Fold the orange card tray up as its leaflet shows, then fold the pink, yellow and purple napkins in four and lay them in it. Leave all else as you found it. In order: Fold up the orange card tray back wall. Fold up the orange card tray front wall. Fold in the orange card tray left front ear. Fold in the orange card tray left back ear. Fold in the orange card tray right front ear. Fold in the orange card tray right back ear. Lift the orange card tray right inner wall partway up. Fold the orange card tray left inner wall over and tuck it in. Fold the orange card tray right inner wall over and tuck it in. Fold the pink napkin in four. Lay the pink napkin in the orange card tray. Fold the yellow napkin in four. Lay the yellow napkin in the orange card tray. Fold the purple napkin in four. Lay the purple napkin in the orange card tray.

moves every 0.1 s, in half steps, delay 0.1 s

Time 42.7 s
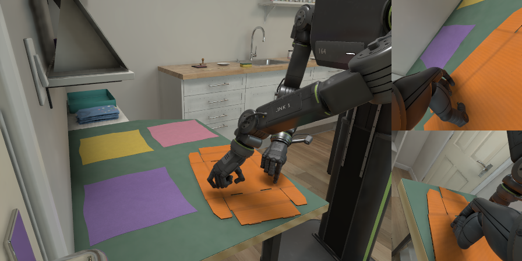C522 R564607408486597478449474418000t517537567i514540605m505536563r492533555l481533550e604567508 L526605397518598502597482516028t513488590i513433591m505463562r492467556l482467550e588517355

R506492501
R501478506504498497500i499503500
R491464518506498497500i499504500
R477464534508496497500i500501500
R468478550511494494500
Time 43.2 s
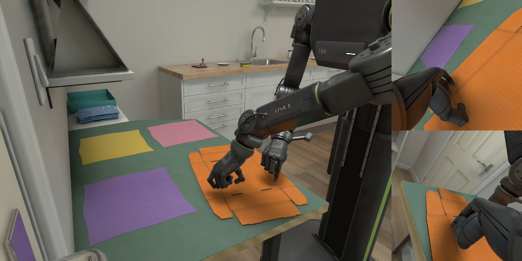C522 R563604408488597479450476417000t517537567i514540605m505536563r492533555l481533550e603566509 L526605397518598502597482516028t513488590i513433591m505463562r492467556l482467550e588517355

R461490559513492494500
R460496562515492491500i500501500
R460498562515492491500i499500500
R460498562517492491500i499500500
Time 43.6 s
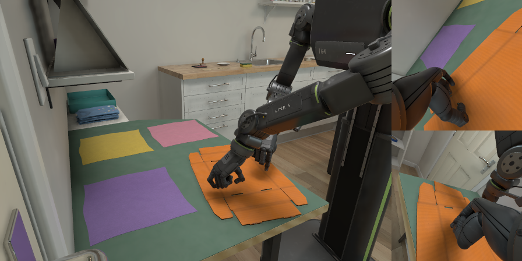C522 R557601418492599486452484414000t517537568i515539604m505536563r492533555l481533550e595564516 L526605397518598502597482516028t513488590i513433591m505463562r492467556l482467550e588517355

R458498562517492493500i500501501
R458498562517492493500i500502501
R463498555515492493500
R471498545511494494500
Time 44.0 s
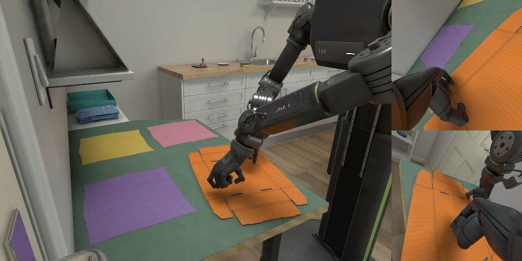C522 R550601429497600495456495410000t517537568i515539604m505536563r492533555l481533550e587559522 L526605397518598502597482516028t513488590i513433591m505463562r492467556l482467550e588517355

R481498532507496495500
R491500518
hold
hold
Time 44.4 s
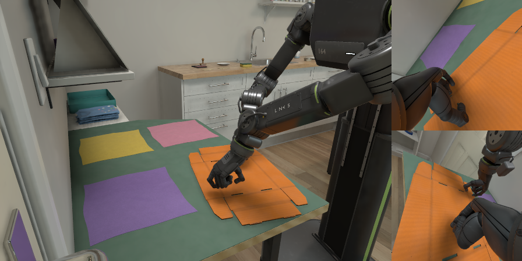C522 R546601435501600501458501409000t517537568i515540605m505536563r492533555l481533550e583556526 L526605397518598502597482516028t513488590i513433591m505463562r492467556l482467550e588517355

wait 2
Rt500500506i499507502m500500503r500500501
Rt498493525i499523504m499503517r500498511l500498505
Rt496472536i501534503m499520536r499509533l500500522
Rt496457529i502540498m499546538r498539545l498521539
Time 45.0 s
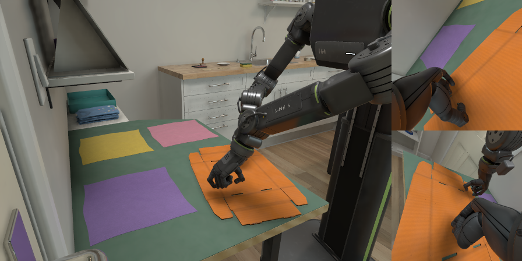C522 R546601435501600501458501409000t517537575i514548607m505536567r492533558l481532551e583556526 L526605397518598502597482516028t513488590i513433591m505463562r492467556l482467550e588517355

Rt497461513m499545525r498554535l495546534
Rt499475501i502517496m499531508r499548515l495554514
Rt500489499i502507498m500516500r500522501l498534499
Rt500495499m500509500r500510498l500516494
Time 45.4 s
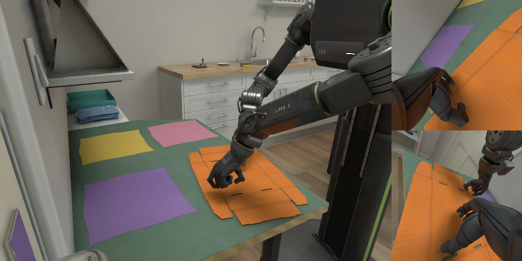C522 R546601435501600501458501409076t513495604i516586605m503581606r490580604l477571592e583556526 L526605397518598502597482516028t513488590i513433591m505463562r492467556l482467550e588517355

Rr500504499l500506497
Rm500502500
hold
R500504502
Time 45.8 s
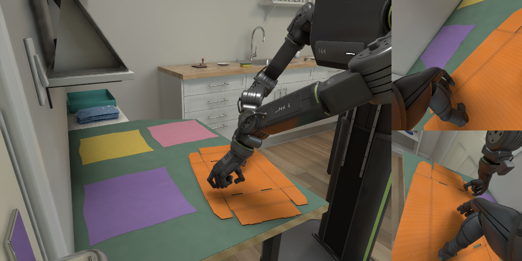C522 R546601435501600501458501409081t513490603i518589604m503590606r489590602l476588586e583556526 L526605397518598502597482516028t513488590i513433591m505463562r492467556l482467550e588517355

R500508502
R500512502
R502512500
R502512500
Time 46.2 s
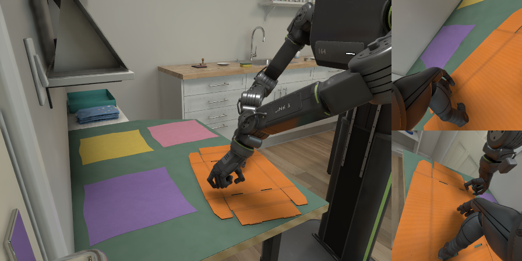C522 R546603436501600501458501409081t513490603i518589604m503590605r489590602l476588586e583557526 L526605397518598502597482516028t513488590i513433591m505463562r492467556l482467550e588517355

R500512500
R500512500
R500514502
R502514502500500502500
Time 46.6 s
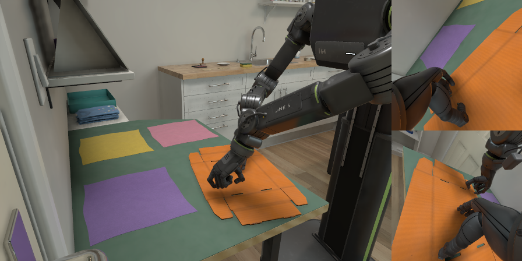C522 R546605435501600501458501409081t513490603i518589604m503590605r489590602l476588586e583557525 L526605397518598502597482516028t513488590i513433591m505463562r492467556l482467550e588517355

R500512502
R502498502500500500500
hold
hold
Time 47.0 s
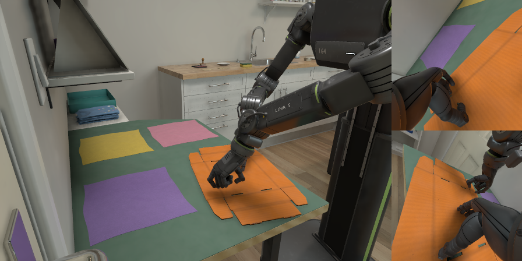C522 R546606436500600500458500409081t513490603i518589604m503590605r489590602l476588586e584557526 L526605397518598502597482516028t513488590i513433591m505463562r492467556l482467550e588517355

hold
R502498500
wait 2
R502502500
R502504500
R502506502
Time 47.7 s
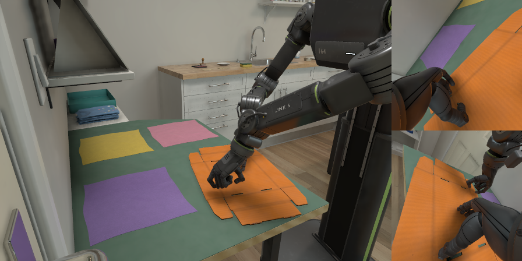C522 R546606436501600501458501409081t513490603i518589604m504590605r489590602l476588586e583557525 L526605397518598502597482516028t513488590i513433591m505463562r492467556l482467550e588517355

R502506502
R502506502500500500500
hold
hold
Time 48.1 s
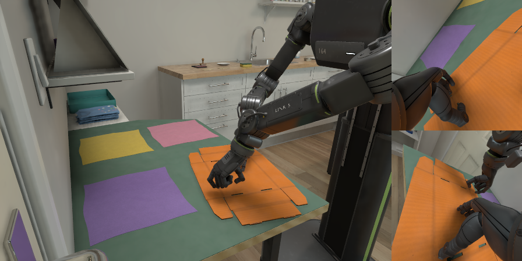C522 R546606436500600500458500409081t513490603i518589604m503590605r489590602l476588586e584557526 L526605397518598502597482516028t513488590i513433591m505463562r492467556l482467550e588517355

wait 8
Rm500501501
hold
hold
hold
R508506499502500500500
R515506495502502500500
R519506495m500501500
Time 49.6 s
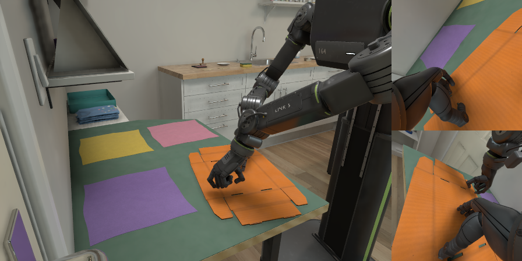C522 R546606435499600499458499409081t513490603i518589604m503590605r489590602l476588586e584557526 L526605397518598502597482516028t513488590i513433591m505463562r492467556l482467550e588517355

R523506494502502500500
R523506494502502498500
R521506494m502498501
R522506496500502498500
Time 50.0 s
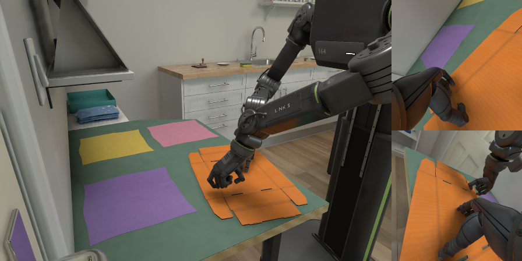C522 R549607434499600499457498410081t513490603i518589604m502592605r489590602l476588586e586558525 L526605397518598502597482516028t513488590i513433591m505463562r492467556l482467550e588517355

R520506497500502500500m503496501
R516506497
Rt501500500m503495501
Rm502495501
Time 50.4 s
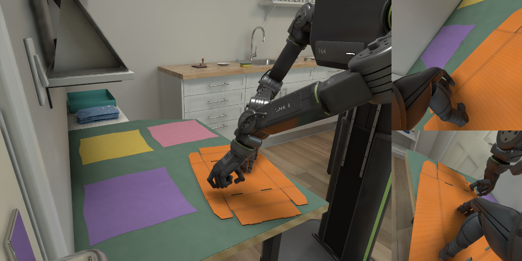C522 R551607433498600498456497410081t511489603i518589604m503592605r489590602l476588586e588559525 L526605397518598502597482516028t513488590i513433591m505463562r492467556l482467550e588517355

Rt502500500m502494501
hold
R506500501t503501500m502494501
R504488501m502494501 L498498500
R496474503m502494501 L492498501500500498500
R473466509500500500500t500500501m500498501 L484498503
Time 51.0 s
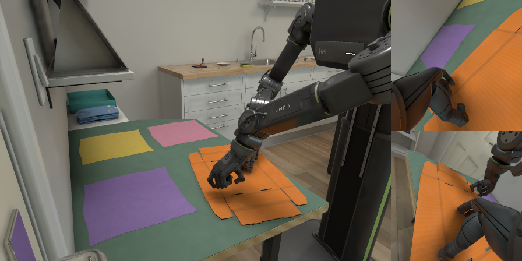C522 R552606433499600498456498410081t513490603i518589604m505588605r489590602l476588586e589559525 L526605397518598502597482516028t513488590i513433591m505463562r492467556l482467550e588517355

R452468516498500500500m498503500 L480498503502500498500
R435480525496500501500t499500500 L478498504502502498500
R426490529494502503500t499500500 L478498504501502496500
R424494529492502503500 L479496506
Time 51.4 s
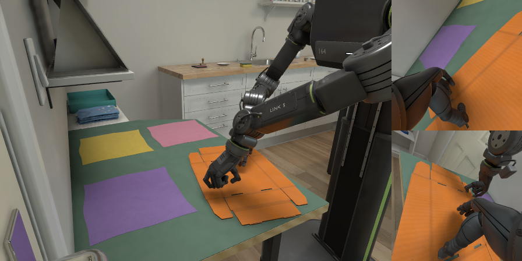C522 R545602435499600498456497410081t513490603i518589604m504588606r490590602l476588586e584557527 L523605397519598503597481515028t513488590i513433591m505463562r492467556l482467550e586517357

R420496530 L478496504
R422498529494500503500m500501500 L478498504500500498500
R422498529494500503500 L478498504501500496500
R421498527492500503500 L480498503
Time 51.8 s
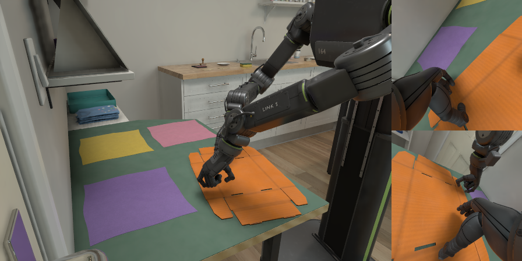C522 R531601441497600494455494411081t512489603i518589604m503589606r490590602l476588586e578553529 L519605398521598503597479514028t513488590i513433591m505463562r492467556l482467550e583517360

R421498527 L480498503501502496500
R422496529494502503500 L480498503
R422496529494502503500 L480500503
R422496529492502503500 L480504503500500498500
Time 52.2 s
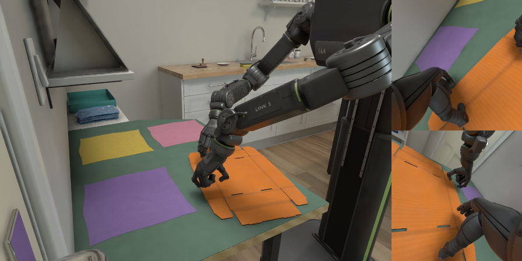C522 R518601445496599491456490411081t512489603i518589604m503590606r490590602l476588586e573549530 L515605398524597504596476514028t513488590i513433591m505463562r492467556l482467550e581517364

R421498527493500505500 L484508503
R423502527 L488514502500500498500
R433510524494500503500 L494516499
R456520518496502503500 L498516500
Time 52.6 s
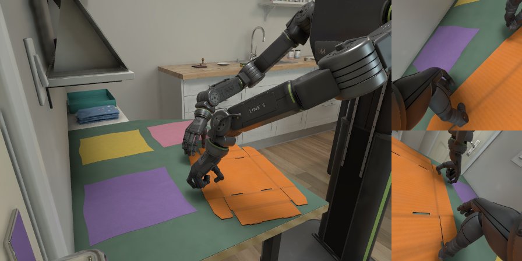C522 R504601450494599487456485412081t512489603i518589604m503590606r490590602l476588586e567546528 L512606399525597504596474514028t513488590i513433591m505463562r492467556l482467550e580519368

R479528510 L502512500
hold
hold
hold
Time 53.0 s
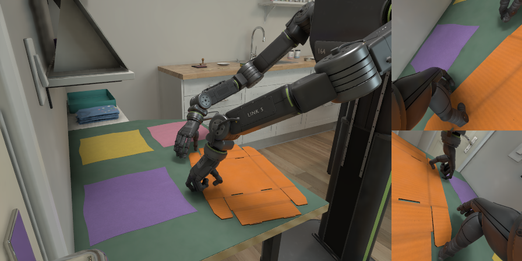C522 R498605453493599485455483412081t512489603i518589604m503590606r490590602l476588586e566545524 L511609399526597503596474514028t513488590i513433591m505463562r492467556l482467550e579521370

hold
R502500500
R502502500 L502500500
R504502499500498502500 L502502502
R509500494 L507502503
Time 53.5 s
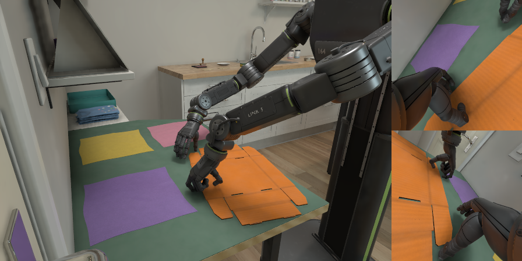C522 R497605453493599485455484412081t512489603i518589604m503590606r490590602l476588586e566546524 L511609399526597503596474514028t513488590i513433591m505463562r492467556l482467550e579521370

R514498489 L509502503
R518498487 L512500502
R518500489t501500500 L514500502500502500500
R523500492498502500500 L518500501i500501501
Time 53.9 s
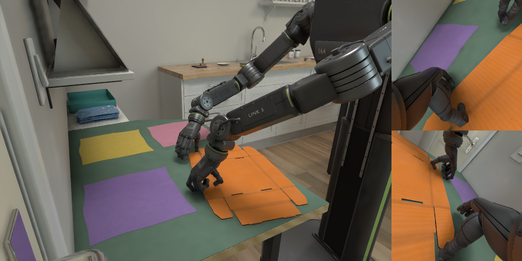C522 R499606451492599485456483412081t512489603i518589604m503590606r490590602l476588586e566546524 L512609399525597503596475514028t513488590i513433591m505463562r492467556l482467550e580521369

R525498494498504500500 L520500499502504500500
R528498495 L524500496
R528500497500504500500 L523500494500504498500
R530500497500504500500 L523500494500504498500
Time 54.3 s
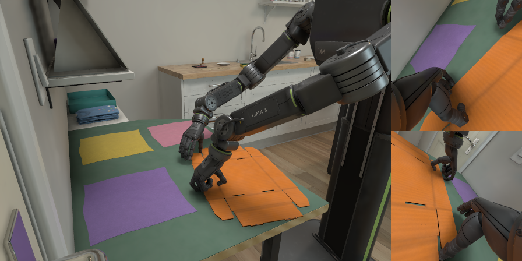C522 R503606450492599485455483413081t512489603i518589604m503590606r490590602l476588586e568547526 L514609399525597504596475512028t513488590i513433591m505463562r492467556l482467550e581521367

R530500497500504500500t502501500 L524500496
R530498497500504500500 L524500496500504500500
R528498497500504500500 L524500496500504500500
R528498495500504500500 L523500494500504500500
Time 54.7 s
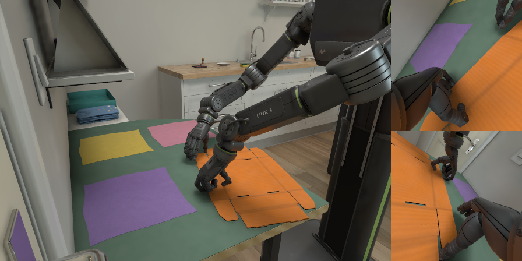C522 R507606450492599485453483414081t512490603i518589604m503590606r490590602l476588586e571549528 L518609399525597503596474510028t513488590i513433591m505463562r492467556l482467550e583520364

R528500495500504500500t502501500 L521500494500504500500
R528500497500504500500 L522500496500504498500
R528500497t502502500 L522500496500504498500
R528498497500504500500t501503501 L524500496
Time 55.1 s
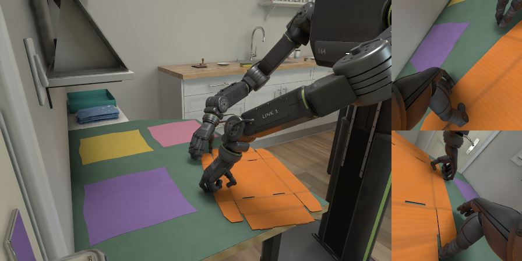C522 R512606449491599486450483415081t513491603i518589604m503590606r490590602l476588586e574550530 L521609398525597502596475508027t513488590i513433591m505463562r492467556l482467550e584520361

R528500497t501503501 L524500496500504500500
R530500497498504500500 L524500496
R530500497498504500500 L522500496500504500500
R530500497500504500500t503501500 L521500494500504500500
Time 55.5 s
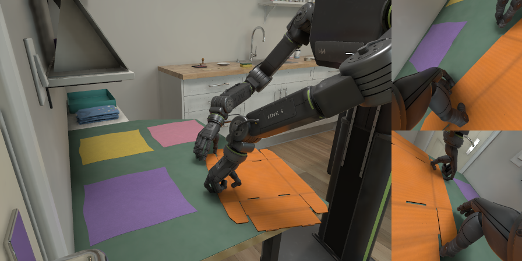C522 R516605449491599486449483416081t512493604i518589604m503590606r490590602l476588586e578552531 L525609397526597501597474505028t513488590i513433591m505463562r492467556l482467550e586519358

R526500496500504500500 L520500497
R518500497
hold
hold
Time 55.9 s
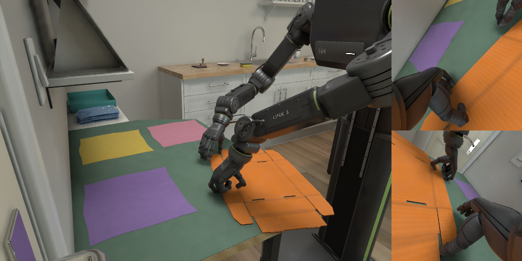C522 R520605448491599486447483417081t513494603i518589604m503590606r490590602l476588586e581553532 L527609396525597501597475504028t513488590i513433591m505463562r492467556l482467550e588519356

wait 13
Rt501500500
hold
hold
hold
hold
hold
R502498500
hold
hold
hold
hold
Rt500500501
Rt499500500
hold
Li500499500
Rt499498500
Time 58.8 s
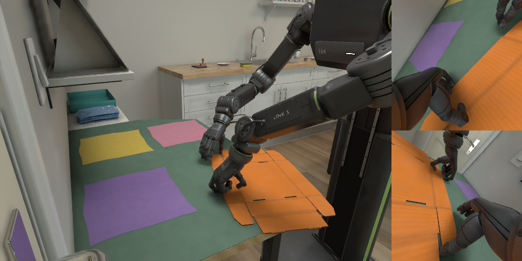C522 R521605448491599486447483417081t513494603i518589604m503590606r490590602l476588586e581553532 L528609396526597501597474504027t513488590i513433591m505463562r492467556l482467550e588519356

Rt499497500
Rt500496500
Rt500497500
hold
R502494502
R500480502
